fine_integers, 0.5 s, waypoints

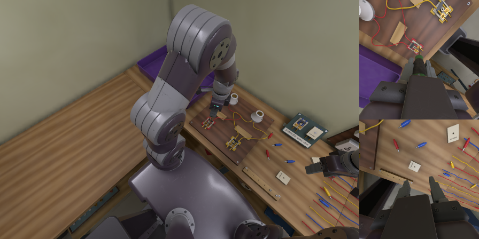R 422 -250 172, 1 0 -100, 59 -81 1, 52. L 357 194 164, 0 -2 -100, -90 -44 1, 30. Base. Camera -14 45 749, 34 34 -88, 71 -70 0
42168,-25034,17230,29820,9668,100,5153,35730,19433,16408,26541,-16502,151,3034,0,0,0

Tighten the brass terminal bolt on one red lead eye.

42194,-24988,17236,29818,9668,86,5153,35911,19450,15954,13759,-28268,-4,2064,-1,8,1
